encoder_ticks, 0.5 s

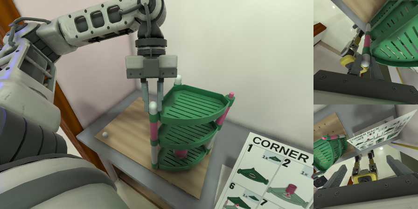R joints 150 22 -120 84 -36 97 -130, 389 -107 507, 0 0 -100, 0 -100 0, 110. L joints 109 69 -87 122 -53 100 -80, 291 224 340, -26 -24 -94, 65 -76 2, 22. Torso joints 468. Base. Head 40 39. Camera 104 54 551, 59 50 -63, 64 -76 0
3759,2296,688,2998,1634,3155,571,110,3284,2830,1055,3432,1449,3180,1135,22,468,0,0,2048,2504,2496

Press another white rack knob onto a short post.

3760,2295,688,2997,1635,3156,571,110,3292,2825,1066,3427,1460,3192,1142,0,468,0,0,2048,2504,2496
